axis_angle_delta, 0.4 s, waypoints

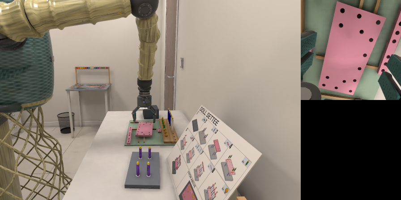R 657 25 92, 0 0 -100, -96 30 0, 104. Base. Camera 412 -1042 493, 25 94 -25, 97 -25 0

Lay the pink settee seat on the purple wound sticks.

position: 0.9 3.1 -1.1; rotation: 0.26 -0.93 0.27 0.4
base: 0.0 0.0 0.0
